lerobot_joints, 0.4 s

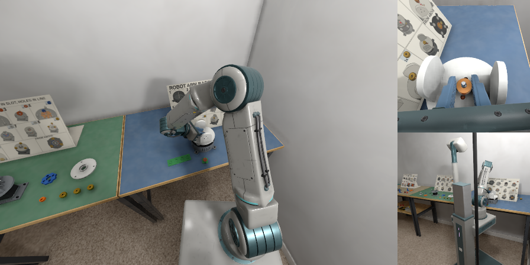R joints -13 34 35 115 109 -81 148, 494 148 100, 41 -68 -61, -86 -52 0, 25. Torso joints 484. Base. Head 2 48. Camera 2 153 643, 67 2 -74, 4 -100 0
{"j1.pos": -13.1, "j2.pos": 34.1, "j3.pos": 35.2, "j4.pos": 114.7, "j5.pos": 109.4, "j6.pos": -80.7, "j7.pos": 148.1, "grip.pos": 23, "t1.pos": 483.6, "forward.pos": 0.0, "left.pos": 0.0, "turn_left.pos": 0.0, "pan.pos": 2.0, "tilt.pos": 48.0}

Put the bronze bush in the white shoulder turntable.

{"j1.pos": -14.4, "j2.pos": 34.7, "j3.pos": 34.5, "j4.pos": 115.0, "j5.pos": 108.0, "j6.pos": -82.1, "j7.pos": 149.1, "grip.pos": 15, "t1.pos": 483.6, "forward.pos": 0.0, "left.pos": 0.0, "turn_left.pos": 0.0, "pan.pos": 2.0, "tilt.pos": 47.8}
